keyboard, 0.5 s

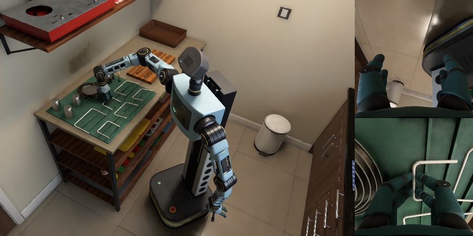R -366 1260 1347, 12 99 -7, 87 -14 -46, 0, tips 19 -7 131, 19 9 131, -19 8 131, -19 -8 130. L 420 1681 782, 25 95 19, -94 19 29, 112, tips 19 66 131, 19 -66 131, -19 -66 131, -19 66 131. Base. Camera 2128, 7 72 69, 100 -10 0

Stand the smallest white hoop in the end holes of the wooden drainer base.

R> r17 x1
